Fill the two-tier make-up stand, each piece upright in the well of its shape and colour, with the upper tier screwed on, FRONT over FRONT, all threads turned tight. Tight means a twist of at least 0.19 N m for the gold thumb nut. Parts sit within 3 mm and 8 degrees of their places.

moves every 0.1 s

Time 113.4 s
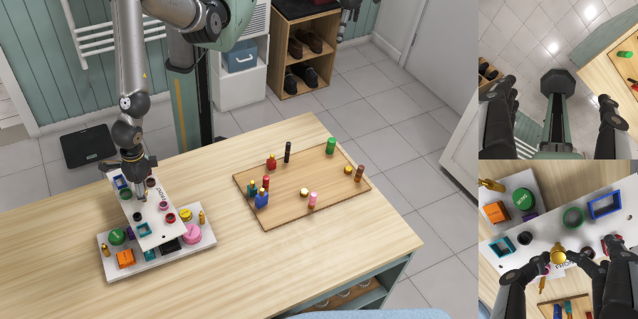C548 R430748441500600500477500597020t500480644i523578645m500518645r477578645e429629507 L589703584500600501463501407126t500576645i523426647m500426647r477426647e566619657

R503494492499482500500
R503494492499482500500
R503494492500482500500
R503494492500483500500
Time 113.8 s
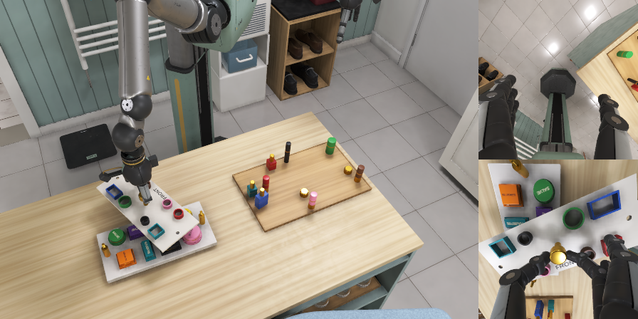C548 R432747437500600499450501587020t500480644i523578645m500518645r477578645e434629504 L589703584500600501463501407126t500576645i523426647m500426647r477426647e566619657

R503495493500483500500
R503495492499482500500
R503495492499482500500
R503494492500482500500
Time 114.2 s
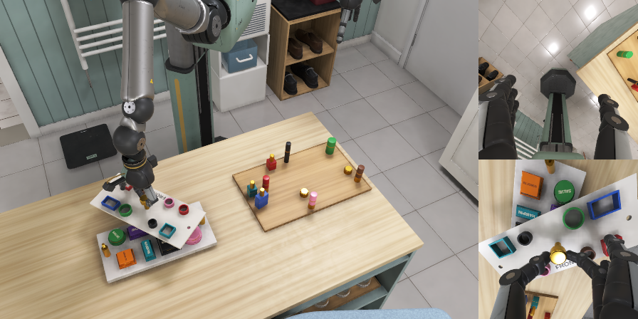C548 R434745433500600499429501570020t500480644i523578645m500518645r477578645e438629502 L589703584500600501463501407126t500576645i523426647m500426647r477426647e566619657

R503494492500482500500
R503494492500483500500
R504494492499483500500
R504494492499482500500
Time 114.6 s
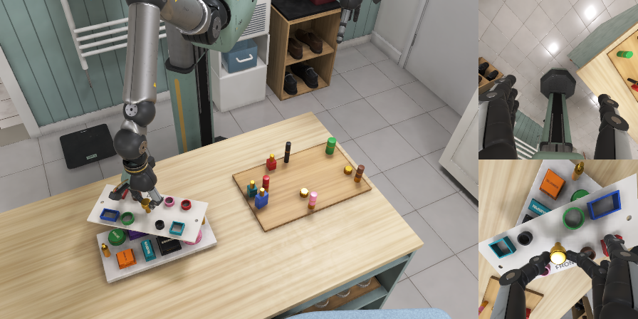C548 R435744428500600500413500549020t500480644i523578645m500518645r477578645e443629499 L589703584500600501463501407126t500576645i523426647m500426647r477426647e566619657

R503494492500482500500
R503494493500482500500
R503494492499482500500
R503495492499482500500
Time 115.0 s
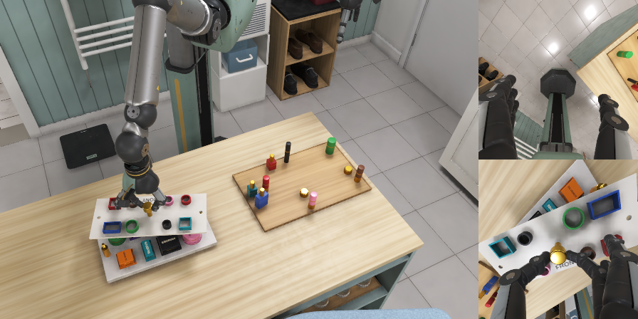C548 R437742424500600499403500522020t500480644i523578645m500518645r477578645e447630497 L589703584500600501463501407126t500576645i523426647m500426647r477426647e566619657

R503496492500482500500
R503498493500483500500
R503502493500485500500
R502508496500490499500
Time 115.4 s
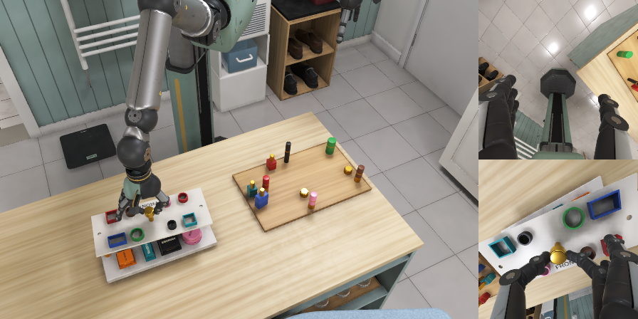C548 R439743420500600500400500497020t500480644i523578645m500518645r477578645e451632494 L589703584500600501463501407126t500576645i523426647m500426647r477426647e566619657

R500511499499495499500
R499507501
hold
hold
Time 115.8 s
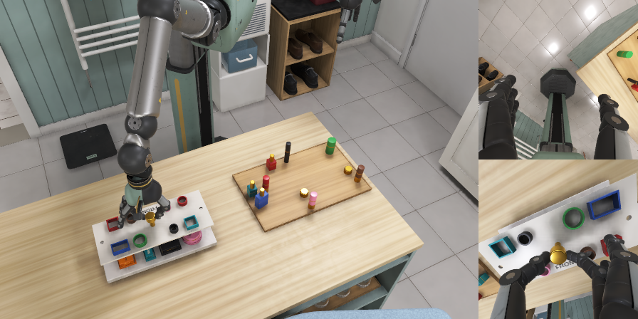C548 R439747419501600499400501492020t500480644i523578645m500518645r477578645e450634493 L589703584500600501463501407126t500576645i523426647m500426647r477426647e566619657

hold
hold
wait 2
R499498502
hold
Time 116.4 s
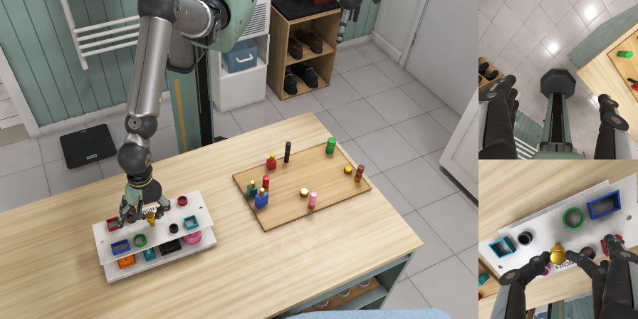C548 R439747420501600499400501492020t500480644i523578645m500518645r477578645e450634493 L589703584500600501463501407126t500576645i523426647m500426647r477426647e566619657

hold
R500498502500499501500
R500498503500499502500
R500499503499500502500
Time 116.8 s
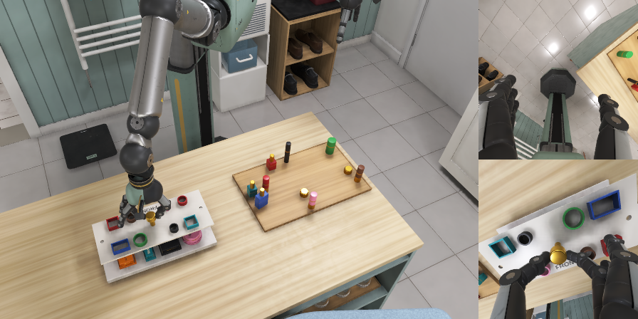C548 R439747420499600499400499491020t500480644i523578645m500518645r477578645e451634493 L589703584500600501463501407126t500576645i523426647m500426647r477426647e566619657

R499500503
R499501502
R499502502
R499503501
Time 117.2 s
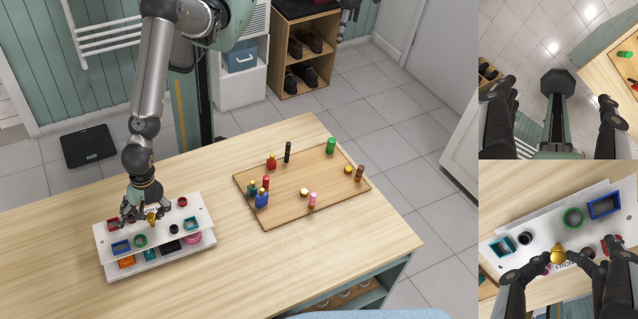C548 R439748420498600499400498492020t500480644i523578645m500518645r477578645e452634492 L589703584500600501463501407126t500576645i523426647m500426647r477426647e566619657

R500503501
R500502501
R499502502
R499502502
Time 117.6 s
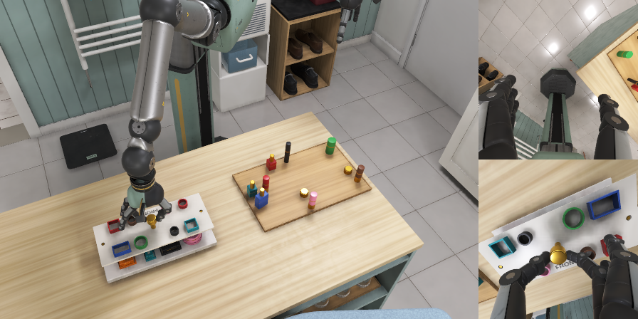C548 R439751420498600499400498492020t500480644i523578645m500518645r477578645e451635491 L589703584500600501463501407126t500576645i523426647m500426647r477426647e566619657

R499502502
R500502501
R500502501
R500502502
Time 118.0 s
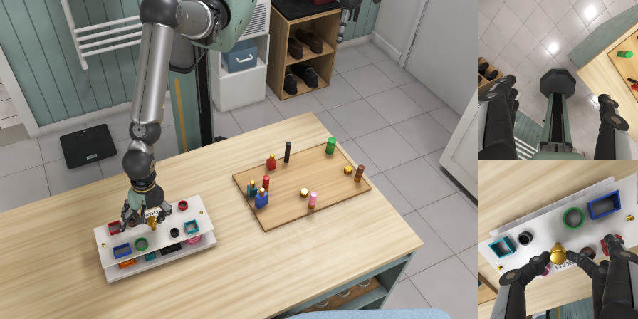C548 R439753420498600499400498492020t500480644i523578645m500518645r477578645e451636491 L589703584500600501463501407126t500576645i523426647m500426647r477426647e566619657

R499502502
R499502502
hold
hold
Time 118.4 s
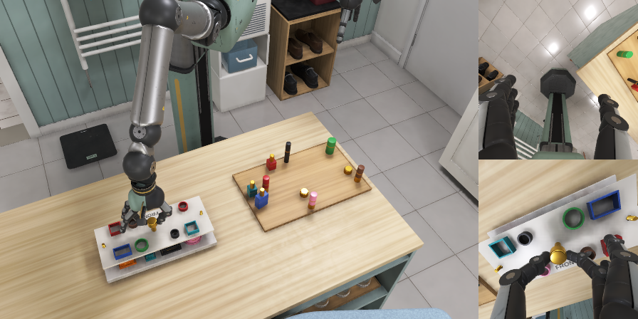C548 R439754420498600499400498492020t500480644i523578645m500518645r477578645e451637490 L589703584500600501463501407126t500576645i523426647m500426647r477426647e566619657

R500498501
hold
hold
R499499502t500525488m500462479
Rt500512496m500481493
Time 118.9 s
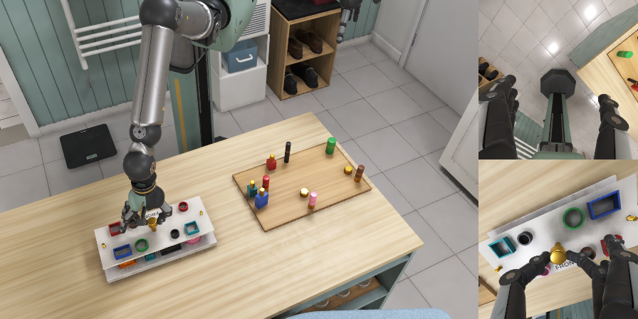C548 R439754420498600498400498492020t500480644i523578645m500518646r477578645e451637490 L589703584500600501463501407126t500576645i523426647m500426647r477426647e566619657

Rt500499500m500500501
Rm500501500
hold
Rt500500499m500500499
Rt500499500m500501500
Rt500496500m500504500
Rt500496500
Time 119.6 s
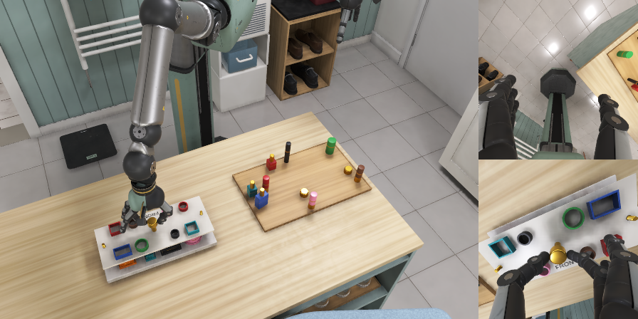C548 R439754420498600499400498492027t500477644i523578645m500521646r477578645e451637490 L589703584500600501463501407126t500576645i523426647m500426647r477426647e566619657

Rt500496500
Rt500498500i500510495r500510495
R500492501i500514492m500501500r500516491
R500483501t500499500i500515491m500501500r500516490
